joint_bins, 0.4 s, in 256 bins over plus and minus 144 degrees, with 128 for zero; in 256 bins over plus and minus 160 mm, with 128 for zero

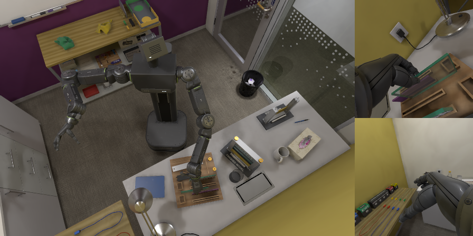R joints 90 85 -72 119 38 -60 118, 562 -403 1296, 80 28 -53, 47 -84 26, 81, tips 13 -10 103, 18 89 104, 3 90 105, -11 90 102, -24 88 86. L joints 60 26 -66 48 36 -48 47, 707 270 886, 4 1 -100, -97 -25 -4, 1, tips 13 -33 105, 20 -46 106, 6 -47 105, -8 -35 48, -18 -35 43. Torso joints 802. Base. Camera 867 191 2291, -43 -3 -90, -4 100 -2

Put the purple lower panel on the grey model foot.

128 128 128 128 128 128 128 255 128 128 128 128 128 128 128 128 128 128 128 128 128 128 128 126 136 128 137 127 127 131 0 129 128 128 128 128 128 128 128 128 128 127 127 128 128 128 128 128 128 128
